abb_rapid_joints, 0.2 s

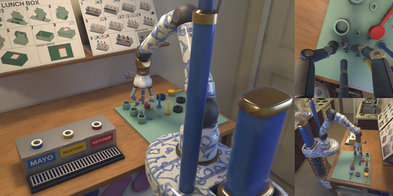R joints 20 28 18 109 -12 45 100, 496 -35 102, 0 1 -100, -9 -100 -1, 35, tips 0 -26 146, 22 13 147, -22 13 146. Torso joints 577. Base. Camera -550 630 790, 73 -49 -47, -54 -84 2
MoveAbsJ [19.7,28.1,18.4,109.0,-11.7,44.5,100.5], vmax, fine, tool0;
g_MoveTo 35.1;
Set_thumb [0.0,-25.5,146.2];
Set_index [22.4,12.6,146.5];
Set_middle [-22.0,12.8,146.4];
Set_torso [576.8];
Set_base [0.0,0.0,0.0];

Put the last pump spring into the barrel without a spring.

MoveAbsJ [19.5,28.2,18.3,109.2,-11.9,44.2,100.7], vmax, fine, tool0;
g_MoveTo 34.8;
Set_thumb [0.0,-25.6,146.2];
Set_index [22.2,12.5,146.4];
Set_middle [-21.5,12.5,146.4];
Set_base [-0.1,-0.2,0.0];
